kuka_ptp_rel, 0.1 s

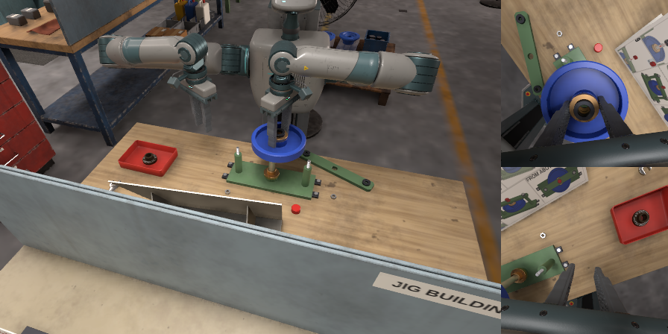R joints 116 52 -86 124 -63 100 -68, 444 -250 183, 0 1 -100, -60 -80 -1, 40. L joints 115 18 -87 105 116 -94 -31, 490 6 195, 0 0 -100, 87 -50 0, 56. Torso joints 573. Base. Camera 1251 54 813, -70 -13 -70, -17 99 -1

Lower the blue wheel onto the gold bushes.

R: PTP_REL {A1 0.01, A2 0.85, A3 0.00, A4 0.06, A5 -0.10, A6 0.34, A7 -0.73}
L: PTP_REL {A1 -0.41, A2 -0.04, A3 -0.33, A4 0.34, A5 -0.48, A6 0.46, A7 0.20}
L: GRIP(45.4)
